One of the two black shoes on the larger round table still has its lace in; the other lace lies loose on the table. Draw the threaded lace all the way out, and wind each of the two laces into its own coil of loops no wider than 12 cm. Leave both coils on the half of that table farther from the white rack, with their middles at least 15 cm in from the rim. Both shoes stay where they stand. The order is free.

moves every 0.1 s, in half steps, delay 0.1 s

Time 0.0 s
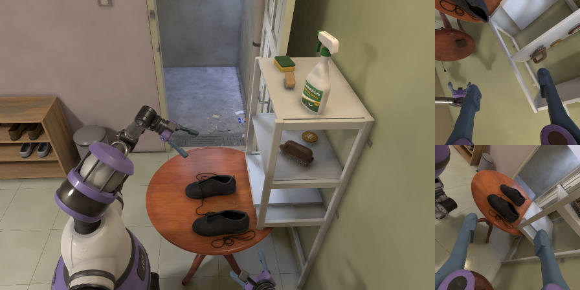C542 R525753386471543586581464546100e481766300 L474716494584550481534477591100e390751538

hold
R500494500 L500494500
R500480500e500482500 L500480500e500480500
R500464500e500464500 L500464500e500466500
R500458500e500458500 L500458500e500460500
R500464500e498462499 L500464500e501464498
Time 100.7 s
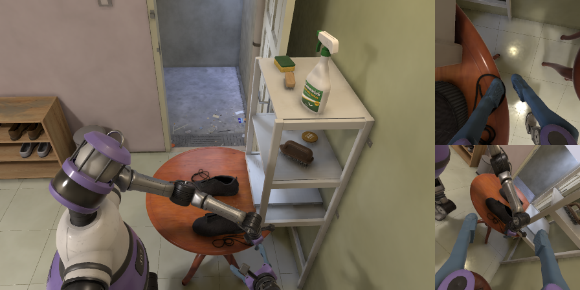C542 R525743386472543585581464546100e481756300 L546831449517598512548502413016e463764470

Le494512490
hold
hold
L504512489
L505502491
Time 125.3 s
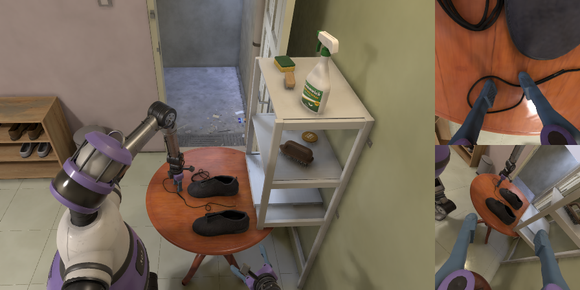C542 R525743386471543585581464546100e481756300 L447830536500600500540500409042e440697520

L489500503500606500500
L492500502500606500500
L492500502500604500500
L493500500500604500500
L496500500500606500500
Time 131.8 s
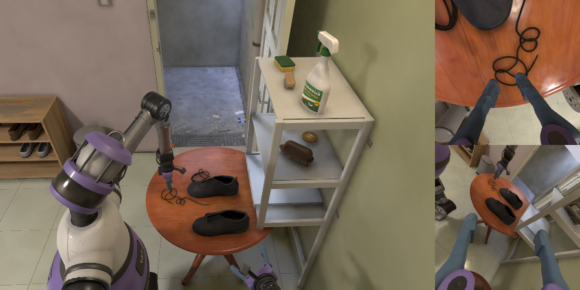C542 R525743386471543586581464546100e482757300 L438816526501600501511501401030e437681513

L510508511507488492500
L512508512507486492500
L513510513507486492500
L516510512508482491500
L518510513508478491500e426530547
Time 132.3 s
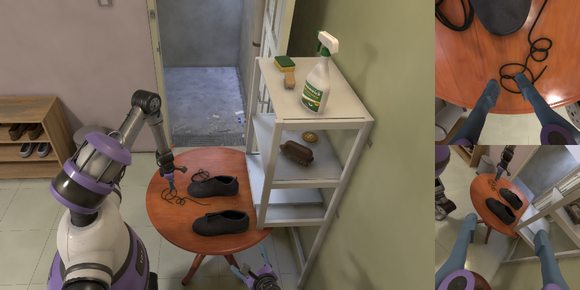C542 R525743386471543586581464546100e482757300 L442818529508599508525506403030e422685525

L520510509508478491500e424536546
L520510505507476492500e420550546
L521508501506474494500e417562542
L522508494503472495500e420572537
L522506490503472495500e424582530
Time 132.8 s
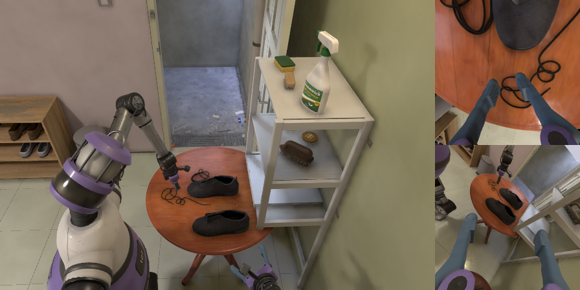C542 R525743386471543586581464546100e481756300 L447821530511598516546509411030e405695534

L523504485502474497500e433584523
L524502479497474498500e442590515
L523500477496476500500e451596508
L522498471495478501500e458600501
L519494467492478502500e466598494
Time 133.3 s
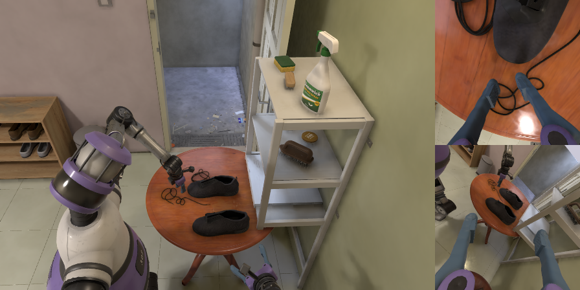C542 R525743386471543585581464546100e481756300 L454821524509598516568506427030e385725540

L519492465489480503500e479594488
L519492465488484505500e489590484
L516492465490488506500e497582482
L513490466491490504500e502572480
L512488468491492504500e504560481
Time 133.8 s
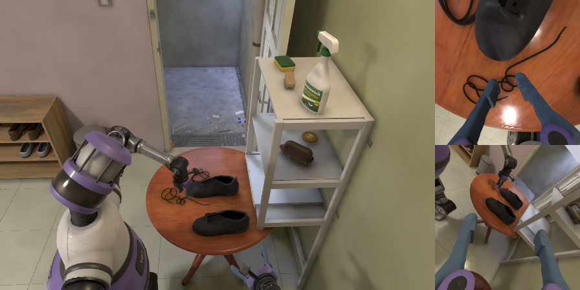C542 R525743386471543585581464546100e481757300 L458818514503600507578502437030e382748536

L510490471491494504500e507552481
L509492477492494502500e507542483
L505494484495496501500e505530487
L503496490496498502500e505518491
L503498495e505508496
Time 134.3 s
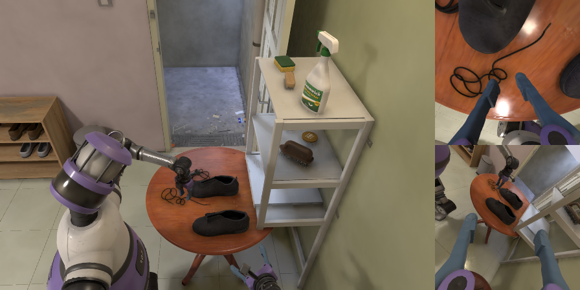C542 R525743386471543586581464546100e481756300 L460816508500600500580500440030e384758532

Le500502500
hold
hold
L499506502500486500486
L498514503500468500500
L497524505500448500500
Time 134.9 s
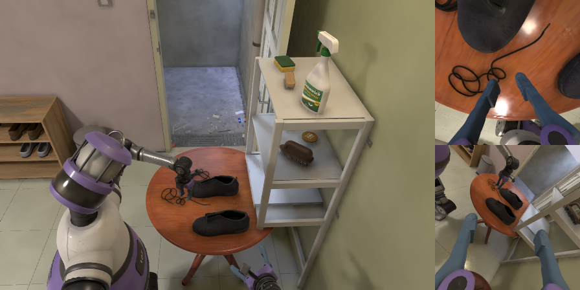C542 R525743386471543585581464546100e481756300 L460817508500600500585500447027e383760531

L496530507500432500500e489536480
L496534507500424500500e487544474
L496532507500426500500e488540472
L497526505500442500500e492530479
L498518503502460501500e495520485
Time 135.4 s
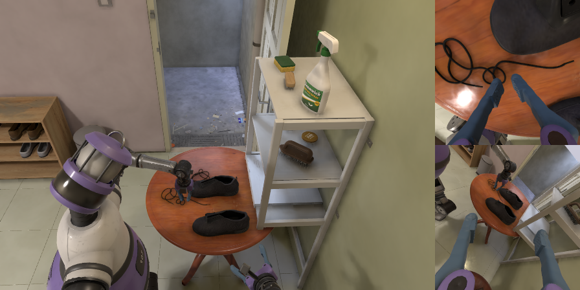C542 R525743386471543585581464546100e481756300 L459825510500600499600500508016e380770525

L499508502502480501500e498512492
L500502500501494498500
hold
L500500500500500500500
hold
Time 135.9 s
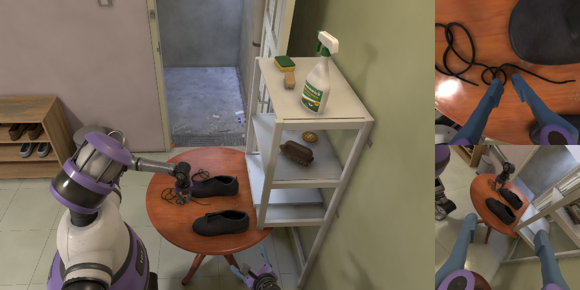C542 R525743386471543585581464546100e481756300 L459827510500600500598500522016e380771524

L502506501
L502512501
L501516498
L501516498
L500514500
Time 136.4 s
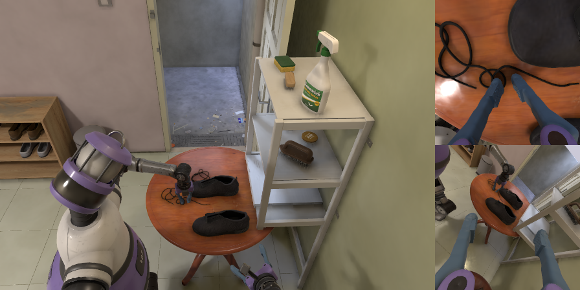C542 R525743386471543585581464546100e481756300 L459830510500600500598500522016e380772523

L500512500
L500512500
hold
hold
L499512502500500500484
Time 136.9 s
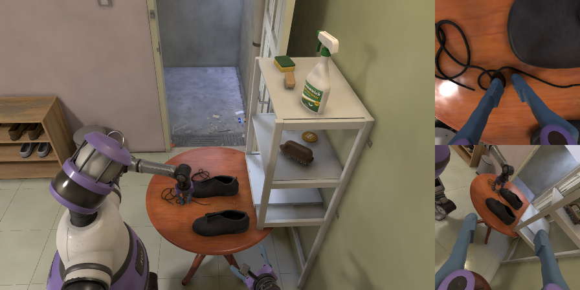C542 R525743386471543586581464545100e481756300 L459831510500600500598500521016e380772523

hold
L499514502
L502512501
hold
hold
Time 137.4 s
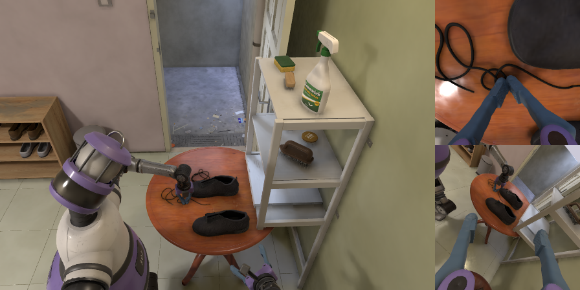C542 R525743386471543586581464545100e481757300 L459831510500600500598500521000e380772523

hold
hold
R502500501
R502492501e500490500 L500500500e498496496
R502476501e500476500 L500486500e498480496
